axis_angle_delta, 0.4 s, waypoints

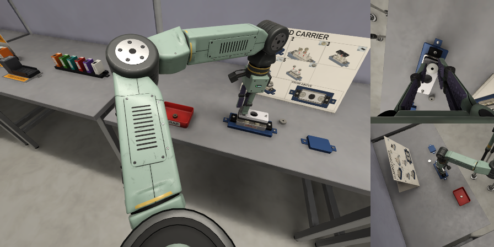R 672 -280 92, 0 0 -100, 100 -10 0, 26. Camera 235 -8 498, 68 -7 -73, -11 -99 0

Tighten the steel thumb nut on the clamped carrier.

rotation: 0.00 0.00 -1.00 33.8; gripper: 0.0
